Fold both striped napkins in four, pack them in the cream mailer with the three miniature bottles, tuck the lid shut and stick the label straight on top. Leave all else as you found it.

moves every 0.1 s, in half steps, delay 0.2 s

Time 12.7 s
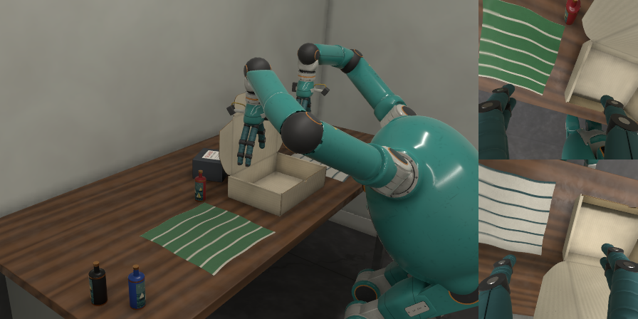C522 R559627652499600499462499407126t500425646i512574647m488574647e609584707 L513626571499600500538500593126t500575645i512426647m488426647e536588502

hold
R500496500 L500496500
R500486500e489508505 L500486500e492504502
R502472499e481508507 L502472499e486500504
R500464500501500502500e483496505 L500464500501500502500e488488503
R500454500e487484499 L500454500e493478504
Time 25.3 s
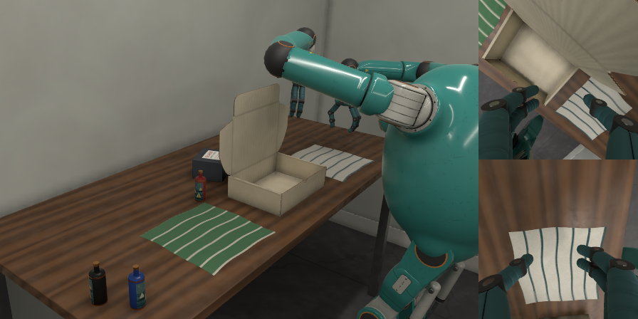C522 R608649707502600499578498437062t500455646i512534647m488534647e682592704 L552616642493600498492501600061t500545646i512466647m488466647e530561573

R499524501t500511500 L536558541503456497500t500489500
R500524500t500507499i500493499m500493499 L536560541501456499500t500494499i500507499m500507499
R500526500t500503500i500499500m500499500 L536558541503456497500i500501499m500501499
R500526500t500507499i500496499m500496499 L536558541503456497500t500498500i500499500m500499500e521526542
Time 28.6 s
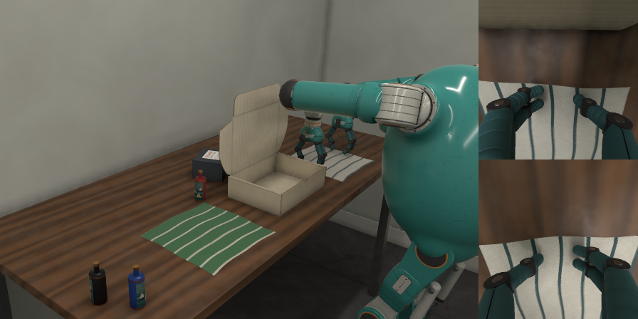C522 R608672707501600498577498436044t500469645i512530646m488530646e682604702 L572672665501600499423501563044t500532645i512470647m488470647e544591599

R500506500 L500506500
R500504500 L500506500
hold
hold
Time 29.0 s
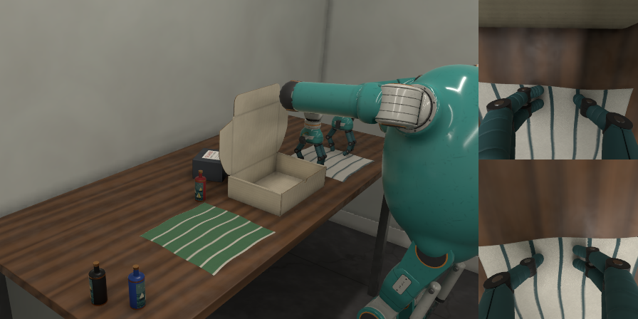C522 R608674707501600498577498436043t500469645i512530646m488530646e682605702 L572673665501600499423501563044t500531645i512470647m488470647e544592599

hold
R500504500 L501504499
R500506500t500500501
L500506500
L500506500
R500508500
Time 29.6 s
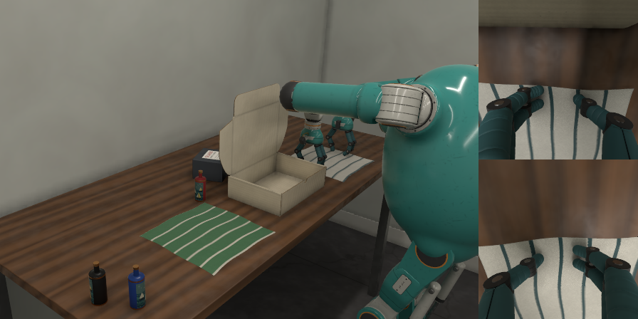C522 R608674707500600499577499436043t500469645i512530646m488530646e682605702 L572673665501600500423501563044t500531645i512470647m488470647e544592599

hold
Lt500499501
Rt500498500
Rt500504500i500496500m500496500 Lt500496500i500504500m500504500
R500506500t500505500 Lt500495500i500505500m500505500
Ri500496500m500496500 Lt500495500i500505500m500505500
Rt500505500i500496500m500496500 Lt500495500i500505500m500505500
R503504497t500505500i500496500m500496500 L501504499t500495500i500505500m500505500
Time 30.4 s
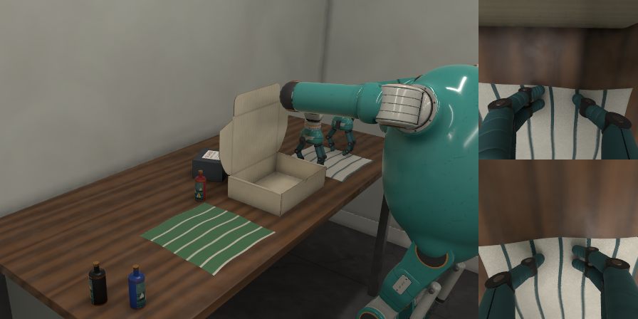C522 R608674708500600499577499436039t500471646i512527646m488527646e682605702 L572673665501600500423501563038t500529646i512473647m488473647e544592599

Rt500505500i500496500m500496500 Lt500495500i500505500m500505500
R503506500t500505500i500496500m500496500 Lt500495500i500505500m500505500
Rt500506499i500496500m500496500 Lt500495500i500505500m500505500
Ri500496500m500496500 L501506499t500495500i500505500m500505500
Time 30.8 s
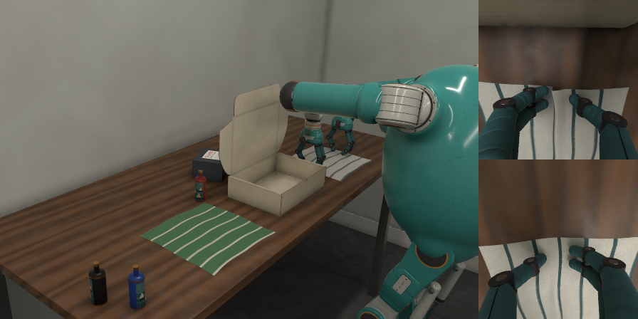C522 R608673707500600499577499436031t500474646i512523646m488523646e682605702 L572673665501600500423501563028t500524645i512479647m488479647e544592599

Rt500505500i500496500m500496500 Lt500495500i500505500m500505500
R501506499t500504500i500496500m500496500 Lt500496500i500505500m500505500
Rt500504500i500496500m500496500 Lt500496500i500505500m500505500
R501508499t500505500i500496500m500496500 L499506499t500496500i500505500m500505500
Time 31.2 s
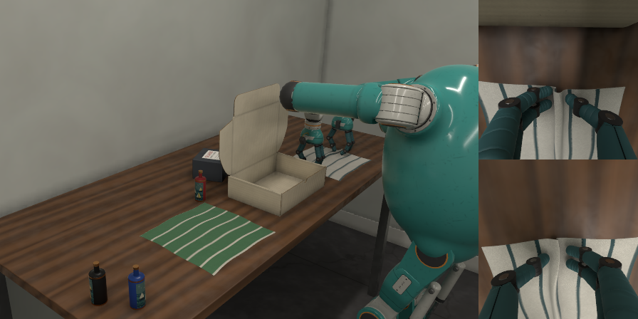C522 R608674708500600499577499436022t500479645i512519646m488518646e682605702 L572673665501600500423501563016t500518645i512485647m488484647e544592599

Ri500496500m500496500 L499508499t500496500i500505500m500505500
Rt500505500i500496500m500496500 Lt500496501i500505500m500505500
Rt500505500i500496500m500496500 Lt500497501i500505500m500505500
Rt500505500i500496500m500496500 Lt500496500i500505500m500505500
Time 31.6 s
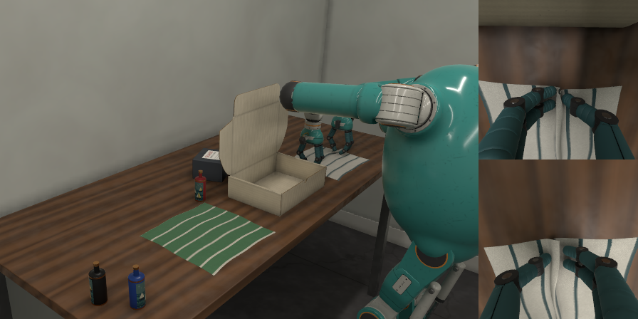C522 R608674708500600499577499436015t500482646i512514646m488513646e682605702 L572673665501600500423501563005t500513645i512491646m488490646e544592599

Rt500505500i500496500m500496500 L500506497t500496500i500505500m500505500
Rt500506500i500496500m500496500 Lt500498500i500505500m500505500
R504508498i500496500m500495500 Lt500499500i500503500m500503500
Rt500506499i500496500m500495500 Lt500495498i500504498m500504498
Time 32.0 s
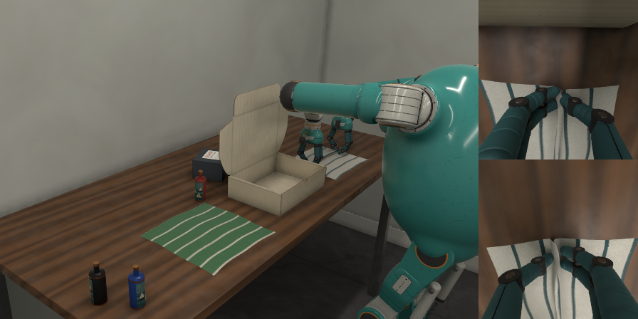C522 R608673708500600499577499436007t500485646i512510646m488509646e682605702 L572673665501600500423501563000t500510646i512495647m488495647e544592599

R504506498t500506499i500495500m500495500 Lt500492497i500506497m500506497
Ri500495500m500495500 L499506499t500490496i500508496m500508496
Rt500505500i500495500
R503508500t500503499i500498499m500498499
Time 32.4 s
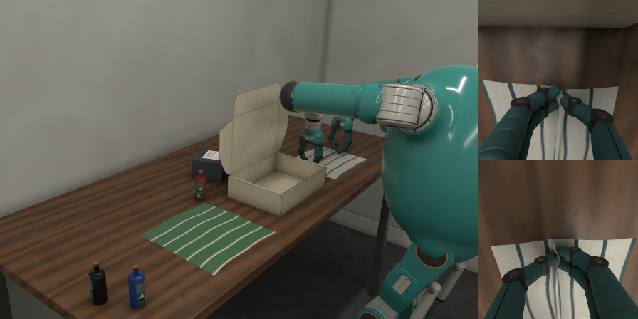C522 R608673707500600499577499436000t500489646i512505647m488504647e682605702 L572673665501600500423501563000t500509645i512496647m488496647e544592599

Rt500507497i500495498m500495498
R503508500t500511495i500493496m500491496 L500506500
Rt500512495i500492496
Rm500491496 L499508499
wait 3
R501494499 L499492499
R501476499 L499476501
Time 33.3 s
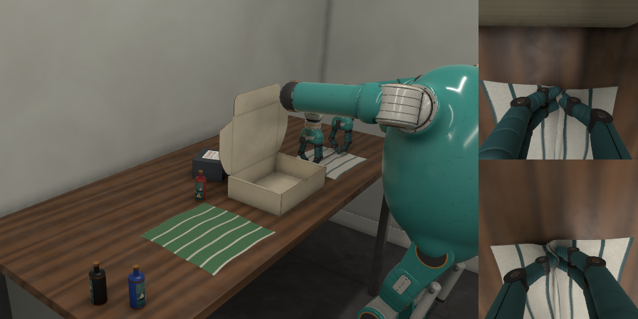C522 R608673707500600499577499436000t500490646i512504646m488504647e682605702 L573673665501600500423501563000t500509645i512496647m488496647e544592599

R499446501 L500448503
R500428500 L501426501
R500418500 L501416501
R499416499 L501414501
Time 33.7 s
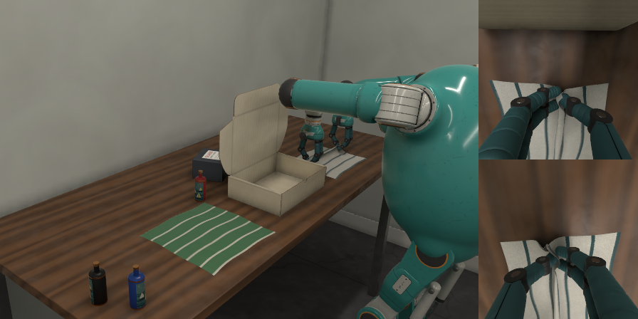C522 R608665707501600499577499436000t500491646i512504646m488503647e682600703 L573665665501600500423501563000t500508645i512496647m488496647e542586598

R499416499 L500416503
R499424499 L500424503
R499442499 L501442501
R499464499 L501462501
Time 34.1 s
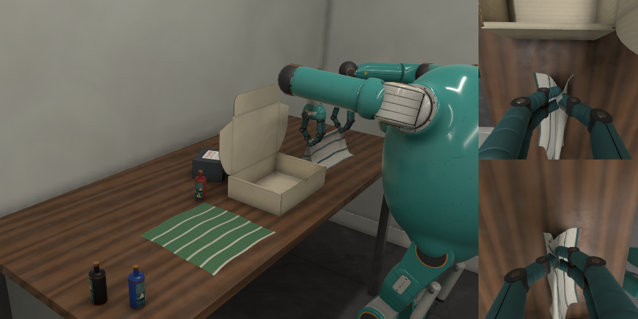C522 R608646707500600499577499436000t500491646i512504646m488503647e682591705 L573646666501600500423501563000t500508645i512496647m488496647e542576598

R500484500 L501484501
R499496501
L500502500
hold
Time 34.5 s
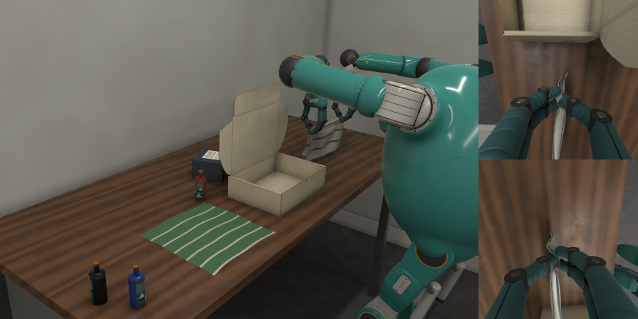C522 R608639707501600498577498436000t500491646i512504646m488503647e682589705 L573639666501600499423501563000t500508645i512496647m488496647e542573598

hold
hold
hold
R500504500
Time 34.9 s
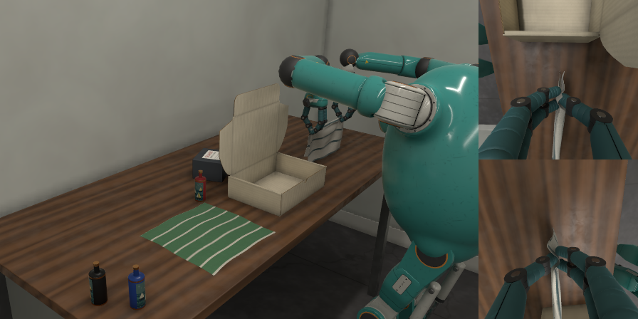C522 R608639707501600498577498436000t500491646i512504646m488503647e682589705 L573639666501600499423501563000t500508645i512496647m488496647e542573598

L500502500
hold
L500502500
hold
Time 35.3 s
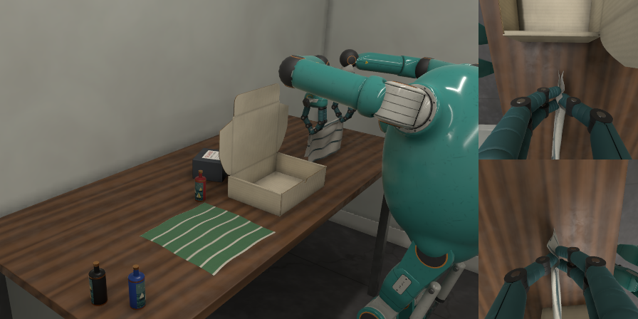C522 R608640707501600498577498436000t500491646i512504646m488503647e682589705 L573639666501600499423501563000t500508645i512496647m488496647e542573598

hold
hold
hold
hold
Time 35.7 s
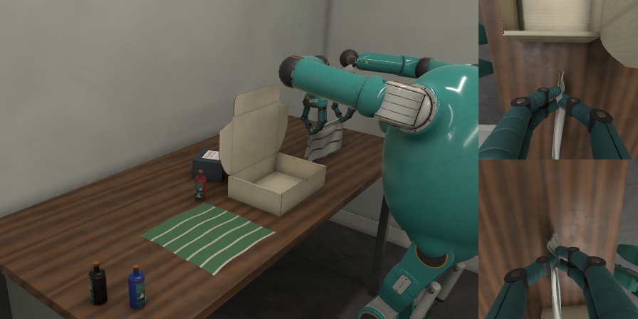C522 R608640707501600498577498436000t500491646i512504646m488503647e682589705 L573639666501600499423501563000t500508645i512496647m488496647e542573598

hold
R504508496 L504510496
R511518491 L509520490
R521532484 L518532484
R529544478 L526542478
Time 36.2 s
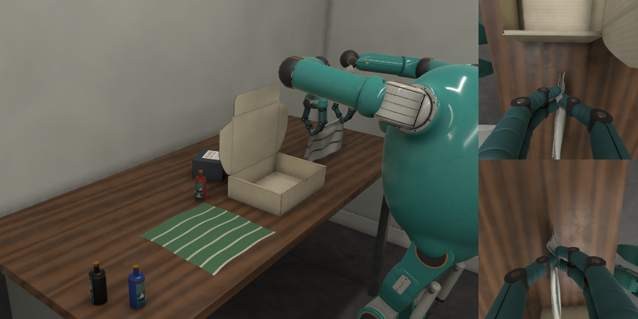C522 R609641706501600498577498436000t500491646i512504646m488503647e683590705 L574641665501600499423501563000t500508645i512496647m488496647e542574597

R537550472 L533550470
R540548469 L538550465
R543548466 L541548464
R543548466 L541550464
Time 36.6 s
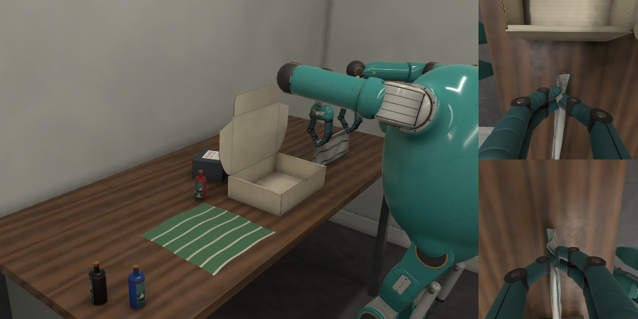C522 R616652700501600499577498437000t500491646i512504646m488503647e691594705 L581651659501600499423501563000t500508645i512496647m488496647e541579596

R544550464 L543550466
R543548466 L542548463
R543546466 L541546464
R541544467i500493497 L540544466499500501500i500507497m500507497
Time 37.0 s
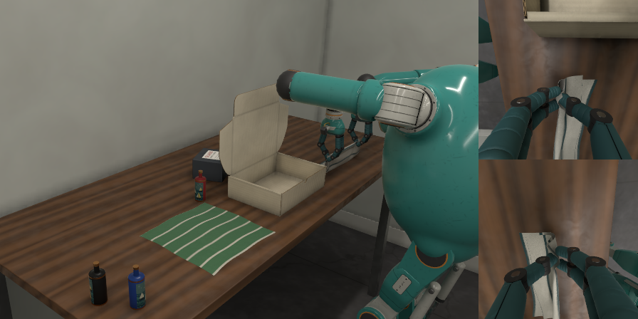C522 R626662692501600499577499436000t500491646i512504646m488503647e699598703 L590662651501600499423501563000t500508645i512496647m488496647e541585597

R536536473t500504497i500499498m500498498 L533536470t500497498i500501498m500501498
R527526479t500494499i500510500m500510499 L526526478t500507500i500490500m500490500
R516516485t500487500i500517501m500518500 L518516484t500514501i500483500m500483500e506504503
R511508491t500486501i500517501m500518501 L511508491t500515501i500483501m500483500
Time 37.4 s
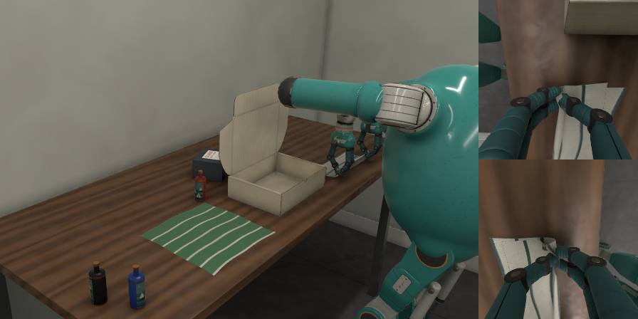C522 R634670686501600499577499436000t500490645i512506646m488505646e706600702 L598670644501600499423501563000t500509644i512494646m488494646e543590598

R510502493 L508500494t500509500i500489500m500490500
R510502493i500504500m500505500 L510502493t500503500
R508500494t500499500 L510502493i500499500
R508498494 L507498493
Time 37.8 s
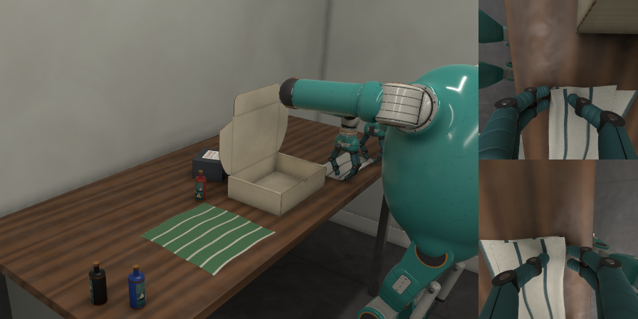C522 R636671684501600499577498436028t500477646i512522647m488522647e707600701 L600671642501600499423501563027t500523645i512478646m488479646e543590599

R507484493 L505484494
R504464496 L504464496
R503440500 L503440497
R501422501 L500422500
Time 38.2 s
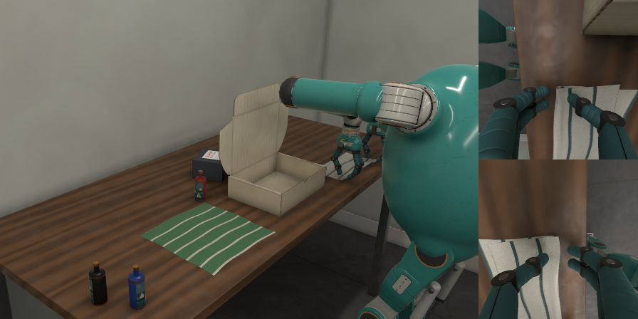C522 R637668683501600499577499436028t500477646i512522647m488522647e709598701 L602667641501600499423501563028t500523646i512478647m488478646e543587599

R499414501 L499414501
R499420501 L497420500
R499440501 L499438501
R501460501e499474501 L499460501
